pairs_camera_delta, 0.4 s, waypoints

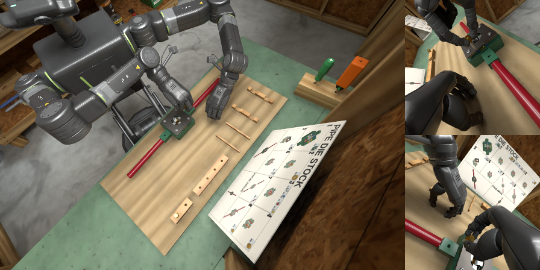R -65 -117 759, 16 45 88, 75 52 -40, 7, tips 15 34 124, 23 55 125, 6 57 125, -10 43 56, -22 41 51. L 56 -110 828, 10 40 91, 65 -72 25, 36, tips 15 -22 124, 21 -72 125, 4 -72 125, -13 -73 122, -28 -75 109. Base. Camera 742, -10 -40 -91

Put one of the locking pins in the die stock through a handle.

R: position x=+3 y=-12 z=+31 rotation rx=+0.2 ry=-0.1 rz=+0.0 grip=-7 thumb thumb_x=+1 thumb_y=+14 thumb_z=-5 index index_x=-1 index_y=-6 index_z=-2 middle middle_x=+0 middle_y=-9 middle_z=-4 ring ring_x=+0 ring_y=+0 ring_z=+0 little little_x=+0 little_y=+0 little_z=+0 | L: position x=+0 y=+2 z=+4 rotation rx=-0.1 ry=-0.2 rz=+0.1 grip=+1 thumb thumb_x=+1 thumb_y=+0 thumb_z=+0 index index_x=+0 index_y=+1 index_z=+0 middle middle_x=+0 middle_y=+1 middle_z=+0 ring ring_x=+0 ring_y=+0 ring_z=+0 little little_x=+0 little_y=+0 little_z=+0 | base forward=+0 left=+0 turn_left=+0.0
